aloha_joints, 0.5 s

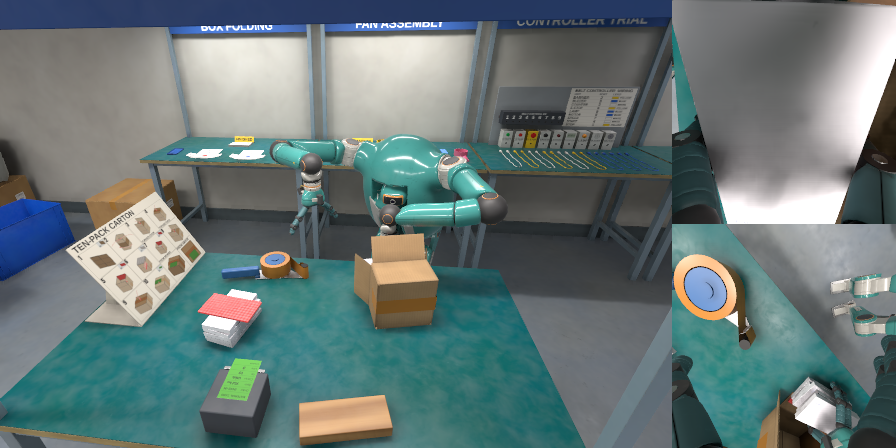R joints 116 58 -70 101 99 -95 -100, 505 -114 167, 0 0 -100, -98 18 0, 126, tips 0 -101 127, 12 100 130, -12 99 130. L joints 102 66 -80 119 -97 81 118, 451 165 25, 4 4 -100, 75 65 6, 119, tips 0 69 146, 12 -67 147, -12 -67 147. Torso joints 378. Base. Camera 1373 611 765, -72 -52 -46, -58 81 -1
[1.787, 1.151, -1.397, 2.078, -1.699, 1.408, 2.062, 0.94, 0.000, 0.069, 0.146, 0.012, -0.067, 0.147, -0.012, -0.067, 0.147, 2.020, 1.018, -1.221, 1.760, 1.736, -1.663, -1.753, 1.00, 0.000, -0.101, 0.127, 0.012, 0.100, 0.130, -0.012, 0.099, 0.130, 0.378, 0.000, 0.000, 0.000]

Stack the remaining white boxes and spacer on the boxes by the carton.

[1.813, 1.165, -1.375, 2.089, -1.662, 1.435, 2.062, 0.97, 0.000, 0.071, 0.146, 0.012, -0.069, 0.147, -0.012, -0.070, 0.147, 2.020, 1.018, -1.221, 1.761, 1.736, -1.663, -1.753, 1.00, 0.000, -0.101, 0.127, 0.012, 0.101, 0.129, -0.012, 0.101, 0.129, 0.378, 0.000, 0.000, 0.000]
